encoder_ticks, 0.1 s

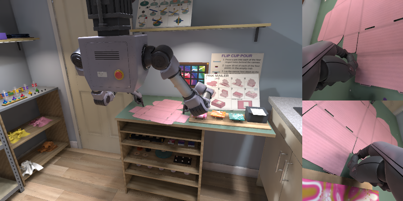R joints 12 31 78 -125 79 100, 479 -334 843, 6 -21 -98, 36 92 -18, 0, tips 33 78 96, 26 104 125, 5 44 75, -11 40 66, -27 37 61. L joints 23 4 74 -154 79 111, 554 136 842, 5 20 -98, -44 88 16, 0, tips 33 -78 95, 26 -105 125, 5 -44 74, -11 -40 66, -27 -37 60. Torso joints 741. Base. Camera -843 -442 1448, 89 28 -36, 29 -96 -4
2185,2405,2940,628,2945,3190,0,33,78,96,26,104,125,5,44,75,-11,40,66,-27,37,61,2309,2092,2891,298,2946,3316,0,33,-78,95,26,-105,125,5,-44,74,-11,-40,66,-27,-37,60,741,0,0,2048

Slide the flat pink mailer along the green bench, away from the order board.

2177,2396,2958,610,2949,3206,0,33,78,96,26,104,124,5,43,74,-11,40,66,-27,37,62,2302,2084,2900,287,2954,3315,0,34,-78,96,26,-104,124,5,-44,74,-11,-40,66,-28,-37,60,741,0,0,2048
